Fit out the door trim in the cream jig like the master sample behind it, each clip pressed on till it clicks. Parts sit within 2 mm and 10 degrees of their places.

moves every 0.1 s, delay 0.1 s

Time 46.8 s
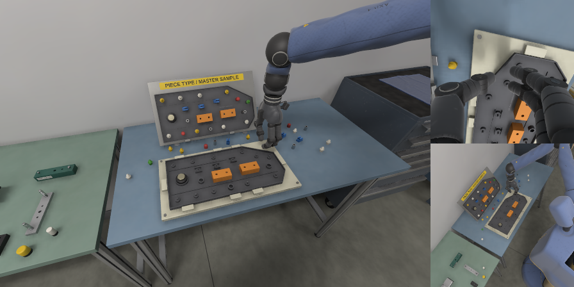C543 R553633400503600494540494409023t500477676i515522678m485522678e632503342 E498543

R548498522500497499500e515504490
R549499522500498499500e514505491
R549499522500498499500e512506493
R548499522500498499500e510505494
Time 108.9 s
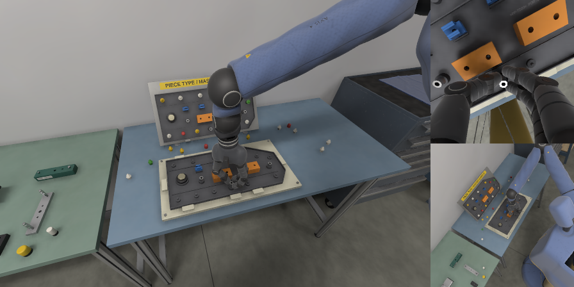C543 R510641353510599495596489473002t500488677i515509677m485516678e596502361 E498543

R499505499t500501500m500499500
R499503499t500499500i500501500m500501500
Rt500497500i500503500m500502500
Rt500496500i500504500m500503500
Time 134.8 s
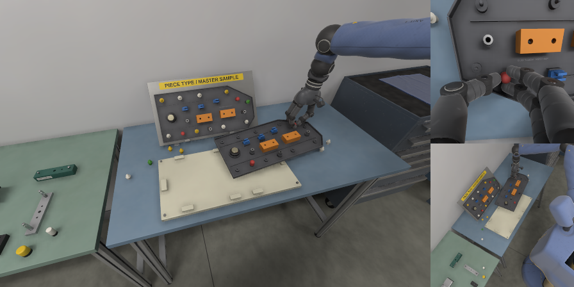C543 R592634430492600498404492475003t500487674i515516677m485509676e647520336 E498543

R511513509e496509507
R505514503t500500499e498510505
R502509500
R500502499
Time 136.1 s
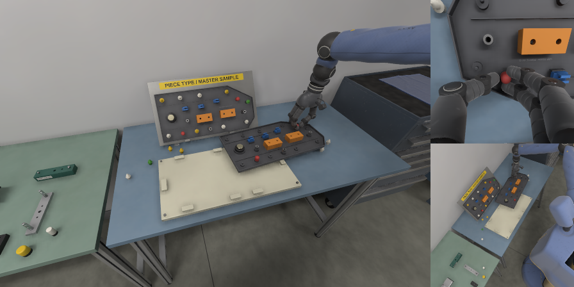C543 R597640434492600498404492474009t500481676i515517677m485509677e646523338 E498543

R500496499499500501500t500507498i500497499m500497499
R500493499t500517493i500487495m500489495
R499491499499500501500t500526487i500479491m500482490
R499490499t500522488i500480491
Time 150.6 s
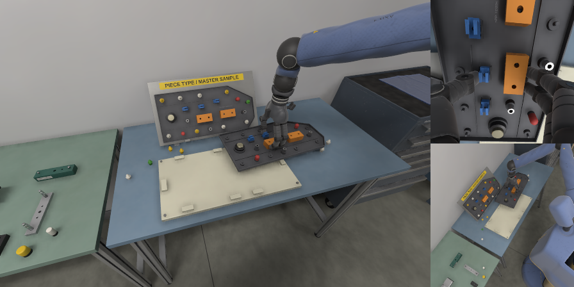C543 R556637407500600500534500406074t500451676i515548678m485548678e634508342 E498543

R499491499
R499493499
R499494499
hold
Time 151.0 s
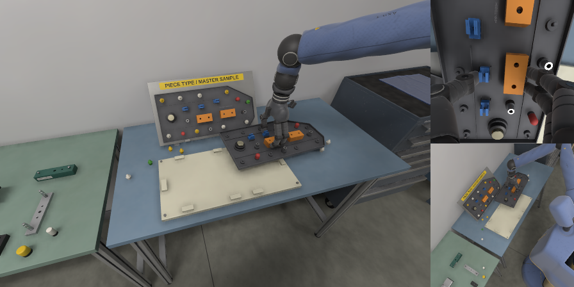C543 R556636407499600500534500406074t500451676i515548678m485548678e634508342 E498543

hold
hold
hold
hold
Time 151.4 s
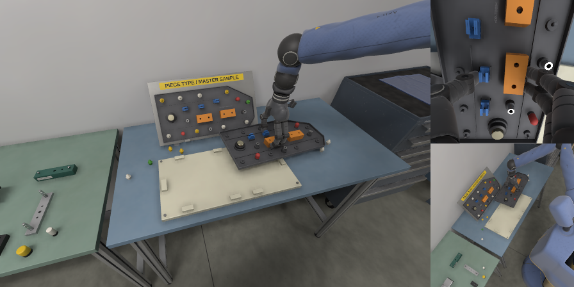C543 R556635407499600500534500406074t500451676i515548678m485548678e634508342 E498543

hold
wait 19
Rm500482497
hold
hold
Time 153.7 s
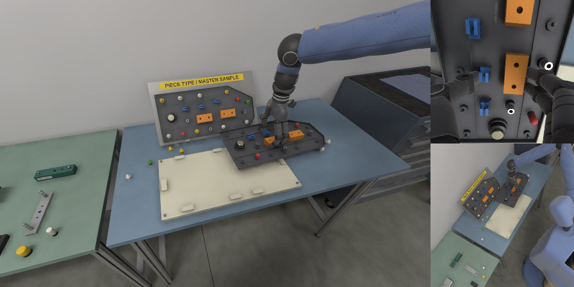C543 R556636407499600500534500406074t500451676i515548678m485548678e634508342 E498543

hold
hold
hold
hold
hold
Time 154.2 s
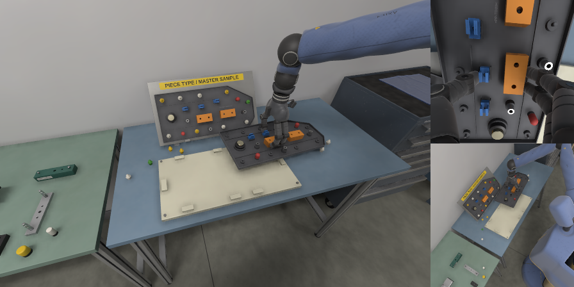C543 R556636407499600500534500406074t500451676i515547678m485547678e634508342 E498543

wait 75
Ri500481497
hold
hold
hold
hold
hold
hold
hold
hold
hold
hold
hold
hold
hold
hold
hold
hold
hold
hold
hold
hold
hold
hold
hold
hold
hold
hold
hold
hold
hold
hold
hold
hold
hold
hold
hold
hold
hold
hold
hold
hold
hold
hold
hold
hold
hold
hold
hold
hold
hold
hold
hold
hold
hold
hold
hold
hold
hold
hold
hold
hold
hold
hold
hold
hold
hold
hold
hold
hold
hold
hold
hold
R499496499500500499500
R498494499500500498500
R498493499499500497500
R497493499499500496500
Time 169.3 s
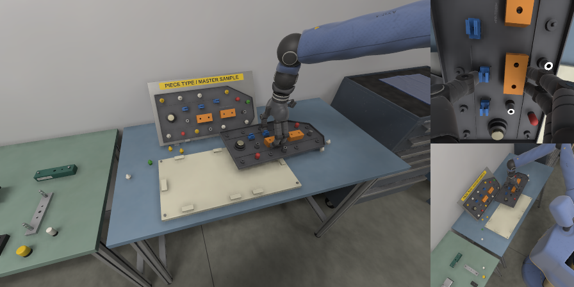C543 R555635407501600500534499406074t500451676i515547678m485547678e632507343 E498543

R495494497
R492495494500501497500e489494505
R486495489
R480495486
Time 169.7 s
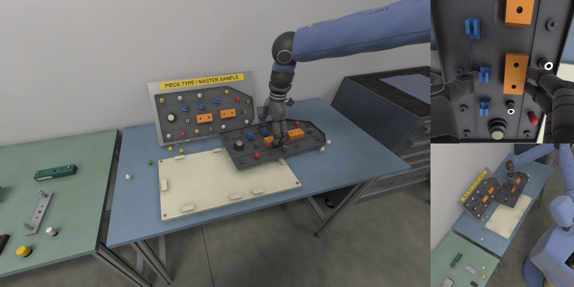C543 R553634406505600499533497406074t500451676i515547678m485547678e628504344 E498543

R474496481500501499500
R469497478
R466497477501501500500
R466498476500502500500e485499509
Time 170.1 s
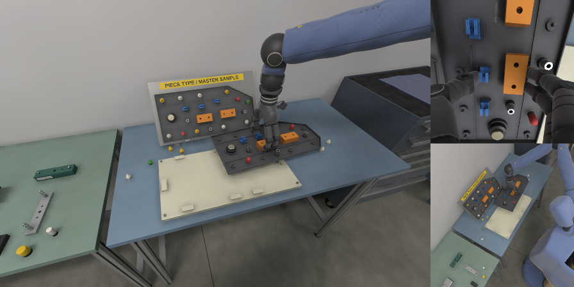C543 R542634398505600499532498405074t500451676i515547678m485547678e624504348 E498543

R466498475500502500500e483497509
R465498475e481498510
R466498476500501500500e482500510
R465498475500501500500e481500511
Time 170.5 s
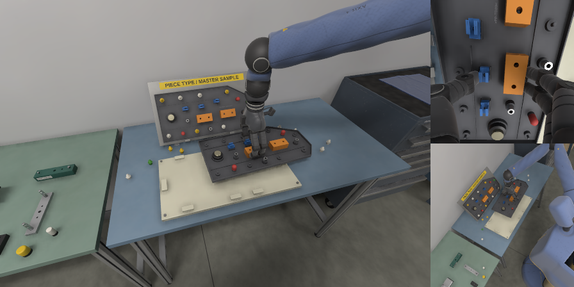C543 R529634389505600500530498405074t500451676i515547678m485547678e616502352 E498543

R466498475500502500500e480500511
R466498475e479500511
R465497475501501500500e476500511
R466497477501501500500e477499510
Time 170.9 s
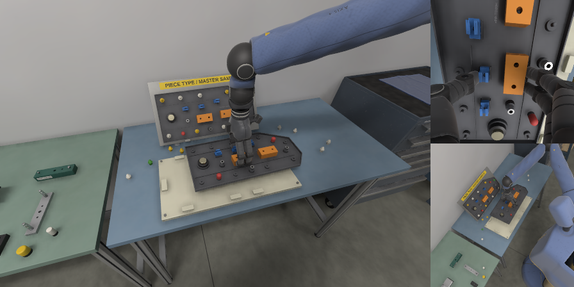C543 R516635380504600500528499404074t500451676i515547678m485547678e609502355 E498543

R469498478501501501500e478500509
R473499480
R478500483500501500500
R482501486500501500500
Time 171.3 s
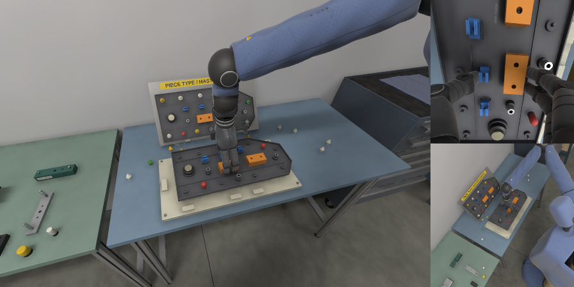C543 R503635370503600502526501404074t500451676i515547678m485547678e597502360 E498543

R488501491
R493500495
hold
R498497498
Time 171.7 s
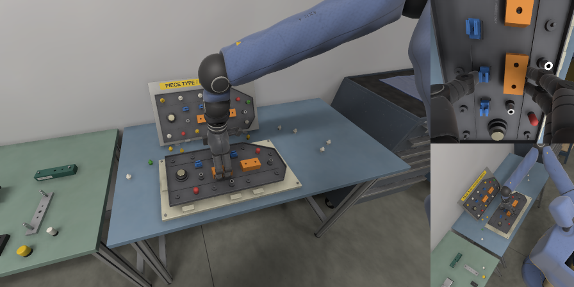C543 R499637367503600502526501403074t500451676i515547678m485547678e594503362 E498543

hold
hold
hold
hold
hold
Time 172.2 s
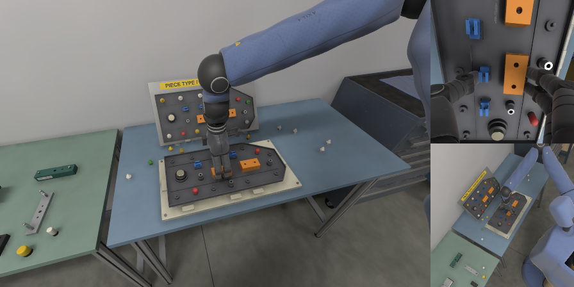C543 R498637367503600502526501403074t500451676i515547678m485547678e594503362 E498543

hold
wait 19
R499498499501500499500
R500499499
R500500499501500499500
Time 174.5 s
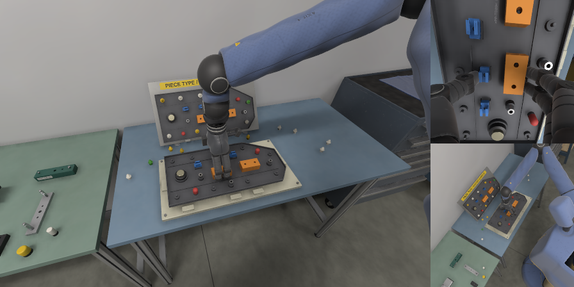C543 R498637367503600503526502403074t500451676i515547678m485547678e593503362 E498543

R500500499
R499500499501500499500
R499501499
R499501498501500500500
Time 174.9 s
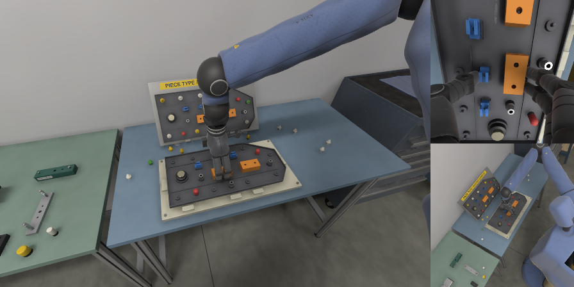C543 R499639367504600504526503403074t500451676i515547678m485547678e593504363 E498543

R499500498
R500499497
hold
R499498497
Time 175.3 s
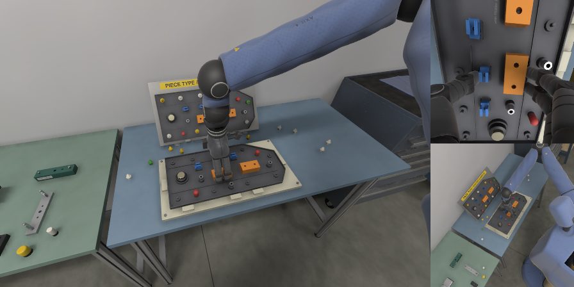C543 R499640367503600504526503403074t500451676i515547678m485547678e593505363 E498543

R499498497
R499499498499500499500
R499499499498500499500
R499500500497500499500
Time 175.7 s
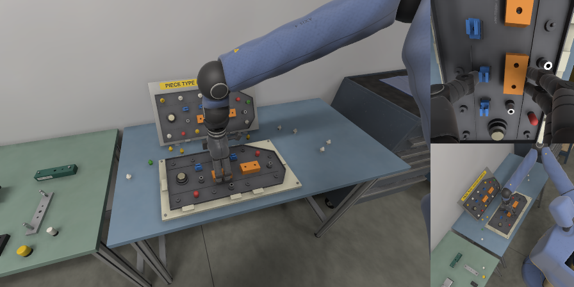C543 R499640366504600503526502403074t500451676i515547678m485547678e593506363 E498543

R499500500497500499500
R499500501497500499500
R499500501498500499500
R499499500
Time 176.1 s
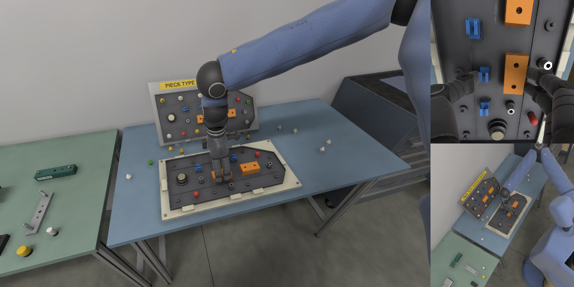C543 R499642367505600498525497403074t500451676i515547678m485547678e592507364 E498543

hold
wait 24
Rt500512499i500490499m500491499
Rt500499500i500499500m500499500
R499498499t500499500i500502500m500501500
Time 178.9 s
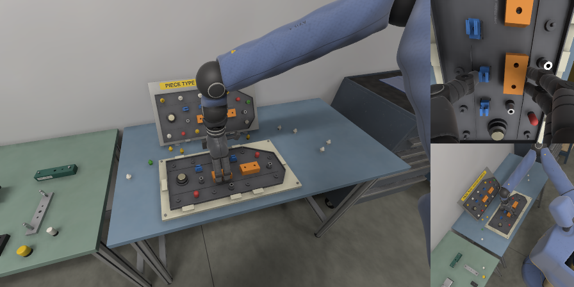C543 R499642367505600498525497403075t500450677i515548678m485548678e592507364 E498543

Rt500498500i500503500m500503500
Rt500497500i500504500m500504500
Rt500494500i500506500m500507500
Rm500505500
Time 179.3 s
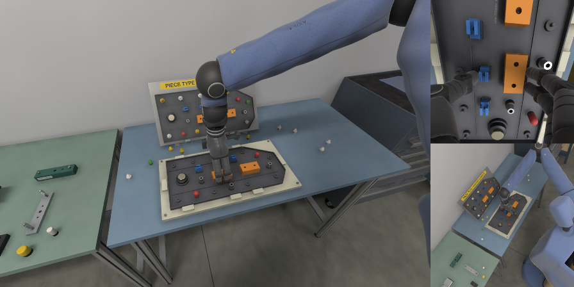C543 R499642367505600498526497403084t500446677i515552678m485552678e592507364 E498543

Rt500497500
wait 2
R499498499
R499496499
R499492499e501494497
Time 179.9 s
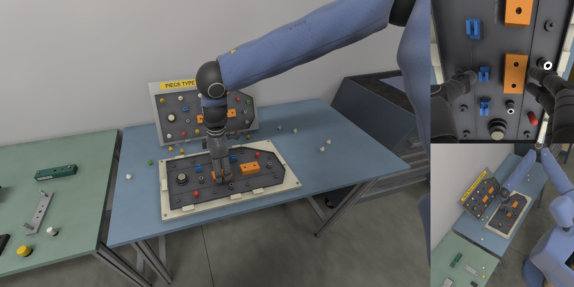C543 R499641367505600498526497403089t500443677i515555678m485555678e592507364 E498543

R499488499
R499486499
R499487499
R499491499
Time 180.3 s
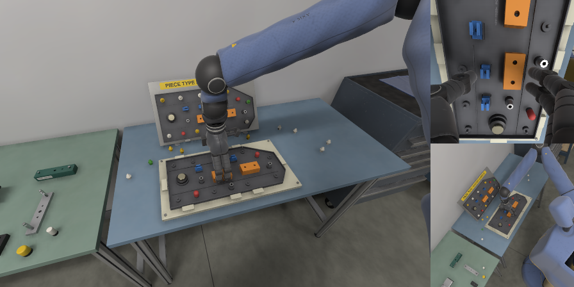C543 R499638367505600499526497403089t500443677i515555678m485555678e592503363 E498543

hold
R499498499
hold
hold
R498494499t500508500i500492500m500491500
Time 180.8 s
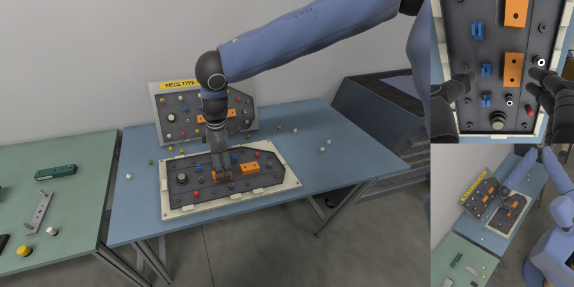C543 R499635367505600498526497403089t500443677i515555678m485555678e592502362 E498543

R496488499t500512500i500488500m500488500
R488486498499500500500t500512500i500488500m500488500
R479488498t500512500i500488500m500488500
R467493499t500512500i500488500m500488500e474498507
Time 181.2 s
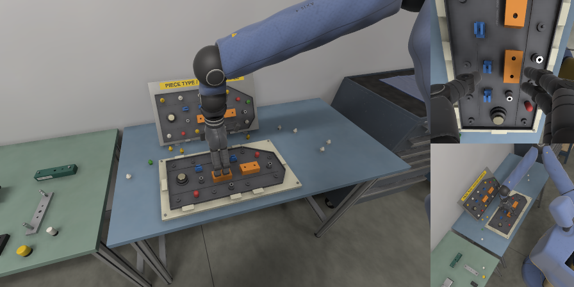C543 R496631367505600498525496403066t500454677i515544678m485544678e589500362 E498543

R458497499499500501500t500512500i500488500m500488500e465499508
R451499498t500512500i500488500m500488500e459503510
R449499498t500513500i500488500m500488500e457506510
R447498498t500513500i500488500m500488500e454506509
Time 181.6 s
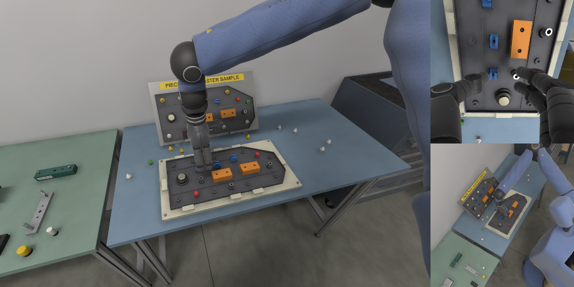C543 R479630367505600496525495403037t500469677i515529678m485529678e572500366 E498543

R447498498500500501500t500503499i500497499m500498499e455507507
R448498498t500509497i500492498m500493498e456506505
R447499497499500501500t500502500i500499500m500499500e454507503
R446499498t500510498i500493499m500493499e453507502
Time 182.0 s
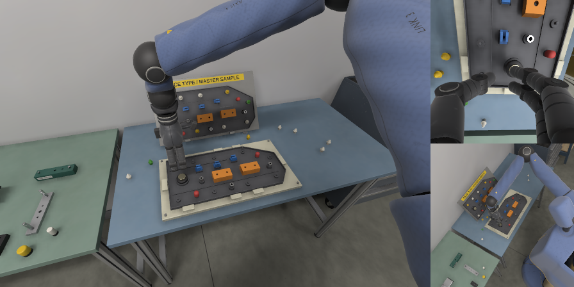C543 R457630366504600496525495403018t500480675i515520677m485521677e552502368 E498543

R447499498t500514495i500489497m500489497e454508500
R447499498500500501500t500500501i500499500m500500501e455507498
R447499498t500493503m500502502e455508497
R450499498500500501500i500505502e457508496
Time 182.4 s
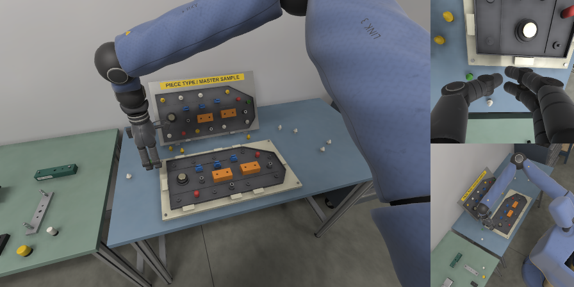C543 R438630366504600494525493404001t500490673i515513676m485513676e537503367 E498543

R454501498e461509495
R460507498500500501500e465512496
R467514499500500501500e471516498
R479519499e482517501
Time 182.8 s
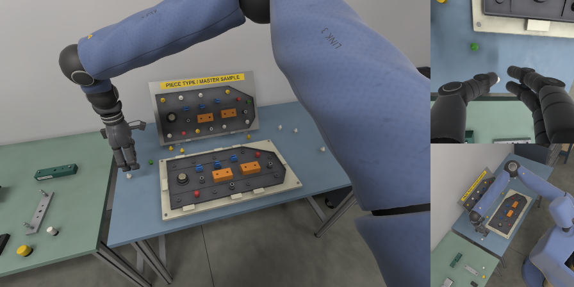C543 R417632365503600493525492404014t500481677i515518678m485518678e517508365 E498543

R489520499500500501500e491518503
R497514500e499513504
R500510499500500501500e501509503
hold
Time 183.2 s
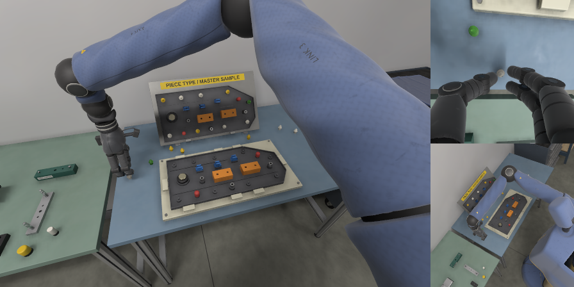C543 R413639365503600493525492404015t500480677i515518678m485518678e514513366 E498543

hold
hold
hold
hold
hold
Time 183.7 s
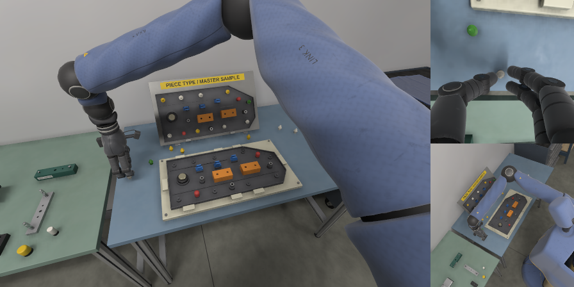C543 R413640365502600493526492404015t500480677i515518678m485518678e514513366 E498543

R500500499
R501500499
hold
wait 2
R500503499
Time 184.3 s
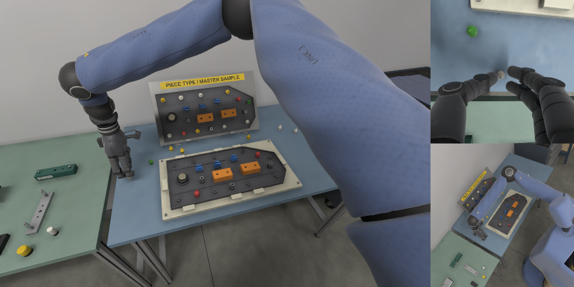C543 R413641365502600493526492404015t500480677i515518678m485518678e514514366 E498543

R500508499
R500512499
R500513500t500505500i500497501m500496500
R500510499i500496501m500495500
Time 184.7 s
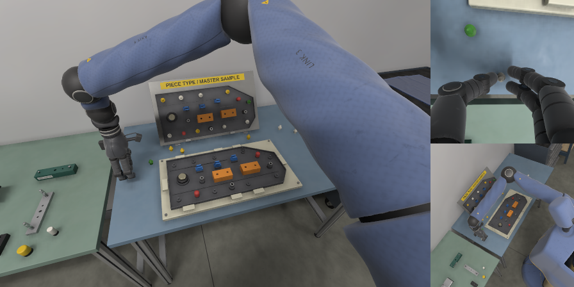C543 R413645365502600493526492404014t500481677i515518678m485518678e514516366 E498543

R500506499t500506500i500495500m500495500
R500502499t500506500i500494500m500495500
Rt500505500i500494500m500495500
Rt500501500i500494500m500499500
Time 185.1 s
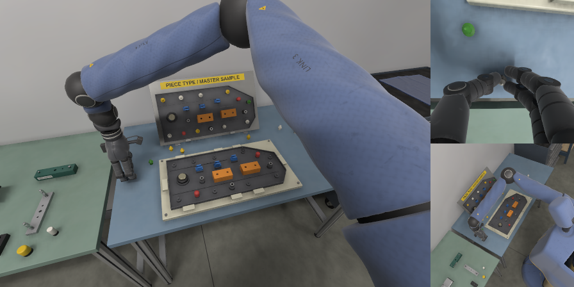C543 R413647366502600493526492404002t500487677i515511679m485513679e513518367 E498543

Rt500503499i500499499m500497499
Rt500506497i500498498m500495497
hold
R500497499t500507497i500498499m500493497
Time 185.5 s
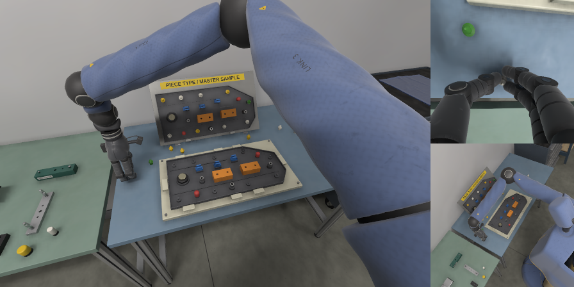C543 R413647366502600493526492404000t500488677i515508677m485513679e513518367 E498543

R500493499t500506498m500493498
R500486499t500505498
R500482498
R500482498
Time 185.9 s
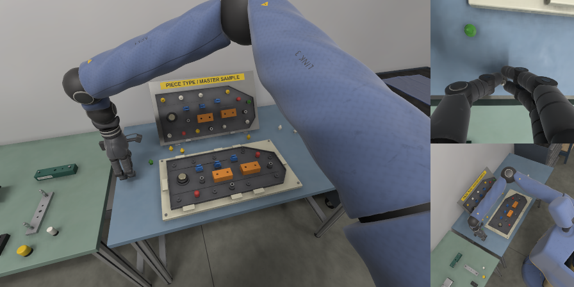C543 R413643365502600493526492404000t500489677i515507677m485513679e514515366 E498543

R500486499
R500492500
hold
R499499499
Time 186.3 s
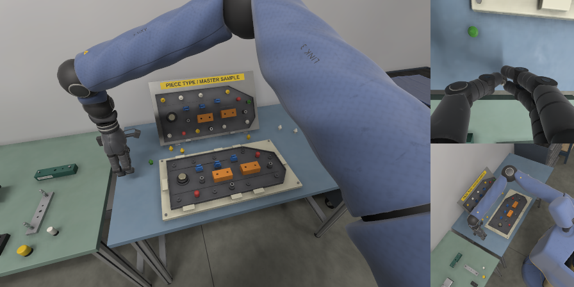C543 R413639365502600493526492404000t500489677i515507677m485513679e515513366 E498543

hold
hold
hold
R501492499
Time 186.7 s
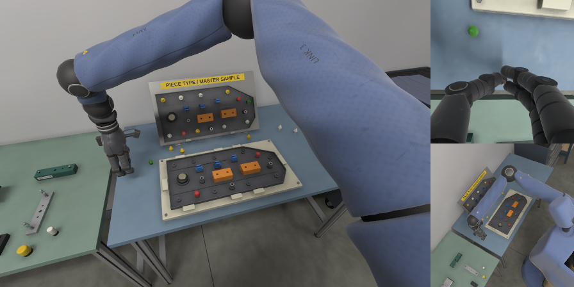C543 R413639365502600493526492404000t500489677i515507677m485513679e514513366 E498543

R504486499
R513481499e515487500
R524482499499500500500e525487503
R536488499e535490506
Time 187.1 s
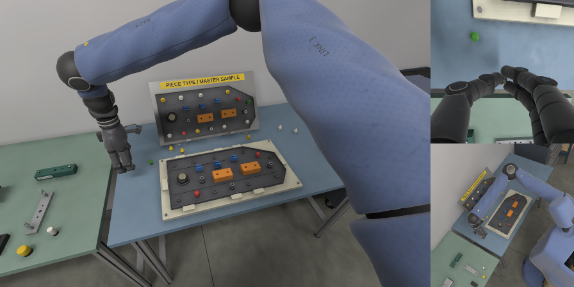C543 R418633365502600492526492404000t500489677i515507677m485513679e521508366 E498543

R545495499e543495508
R552499499e549497508
R555499499e552497506
R556499499e553496504
